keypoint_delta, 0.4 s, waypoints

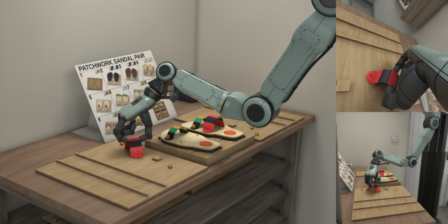R -112 627 1689, -3 100 -1, -94 -4 -34, 22, tips 22 27 129, 22 84 130, 8 52 87, -13 49 77. Base. Camera 673, 0 29 96, 100 -1 0

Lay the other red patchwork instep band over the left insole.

R514453504486498493514500508t501504499i501497499m500500494r500500495 B500500500
